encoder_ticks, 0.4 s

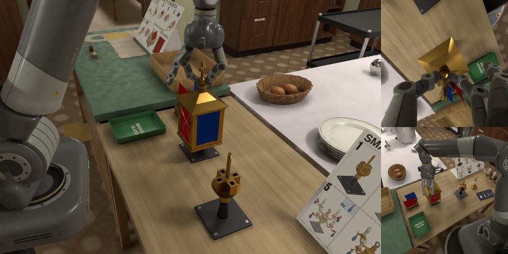R joints 10 23 51 93 -44 87 -136, 522 257 1044, 0 0 -100, -90 43 0, 15, tips 0 -21 175, 30 95 177, 0 18 177, -30 95 176. Torso joints 669. Camera 248 -574 1456, 23 79 -56, 96 -26 2
2164,2307,2625,3110,1553,3035,498,15,0,-21,175,30,95,177,0,18,177,-30,95,176,669

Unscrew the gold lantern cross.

2163,2305,2624,3108,1552,3038,499,16,0,-23,175,30,95,176,0,19,177,-30,95,177,670
